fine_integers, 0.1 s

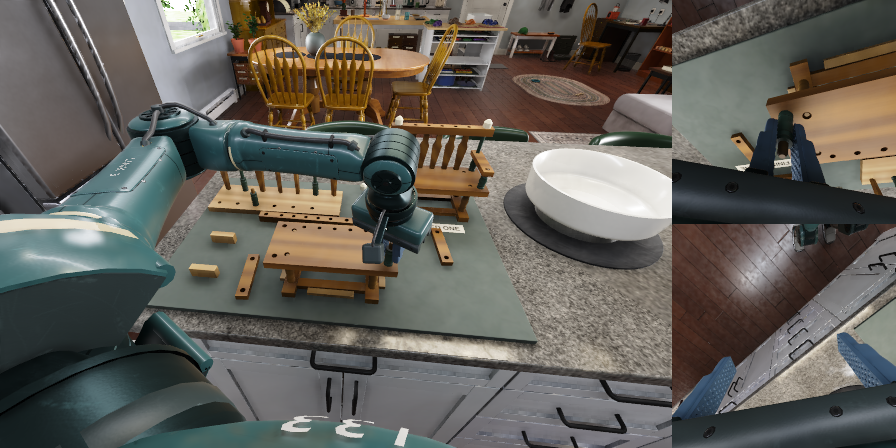R 337 -333 407, 0 0 -100, 0 100 0, 110. L 437 176 132, 26 0 -97, -1 100 0, 16. Base. Head 36 41. Camera 97 49 500, 61 44 -65, 59 -81 0
33682,-33300,40718,7,31409,33,11000,43656,17577,13184,-70,28783,57,1560,0,0,0,6265,7137

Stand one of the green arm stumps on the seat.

33719,-33283,40705,8,31412,29,11000,43540,17594,13074,-68,28780,47,2960,-5,-15,0,6268,7135
